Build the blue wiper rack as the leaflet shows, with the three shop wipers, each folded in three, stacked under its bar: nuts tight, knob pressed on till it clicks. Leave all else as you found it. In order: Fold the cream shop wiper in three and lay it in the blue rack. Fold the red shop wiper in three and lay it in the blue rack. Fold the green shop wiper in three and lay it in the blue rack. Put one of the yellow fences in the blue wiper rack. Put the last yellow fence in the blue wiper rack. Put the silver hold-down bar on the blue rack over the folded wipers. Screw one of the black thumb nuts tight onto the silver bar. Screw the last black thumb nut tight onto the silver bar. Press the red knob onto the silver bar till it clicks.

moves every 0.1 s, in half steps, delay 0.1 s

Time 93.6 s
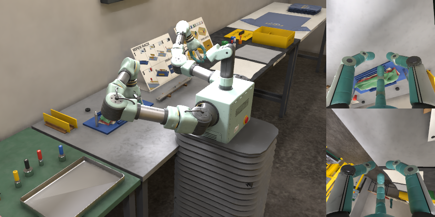C529 R557704783547588498497504600028t500478646i519511647m481511647e523685724 L458714635498600501444500417031t500523647i520488647m479488646e449670567

R443538452510534575500e482466461 L508496487498500497500
R462512461511528559500e488466469 L508496487
R479500478507518534500e493476480
R494498492503508515500
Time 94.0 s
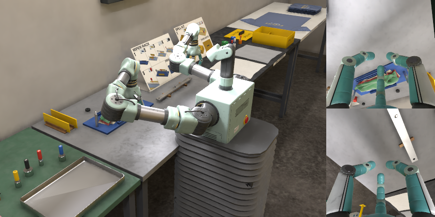C529 R546711775504600499516500599028t500478646i519511647m481511647e519679717 L460714633500600500444500417031t500523647i520488647m479488646e449670566

L503498500
hold
R504498499500500500500
hold
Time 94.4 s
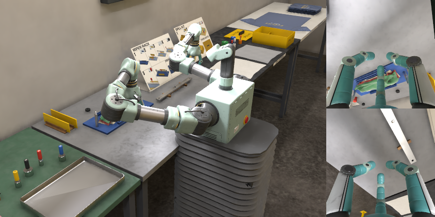C529 R545712775500600500518500598028t500478646i519511647m481511647e519677715 L460714633500600500444500417031t500523647i520488647m479488646e449670565

hold
B500500501
B500501506
B499502516
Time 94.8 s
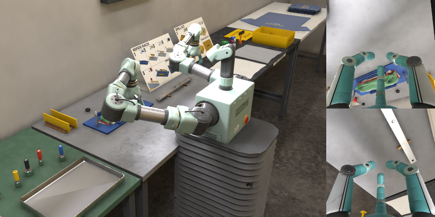C529 R545712775500600500518500598028t500478646i519511647m481511647e519677715 L460714633500600500444500417031t500523647i520488647m479488646e449670565

B497504528
B496505539
B496507549
B495508558
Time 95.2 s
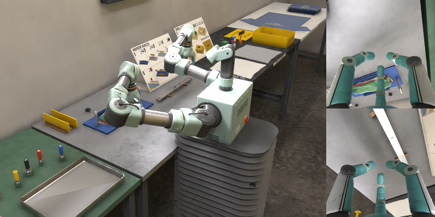C529 R531712769500600500508500600028t500478646i519511647m481511647e512677709 L459714620500600500452500412031t500523647i520488647m479488646e454670554

B494509566
R502496499 B493509572
B493510576
B493510579
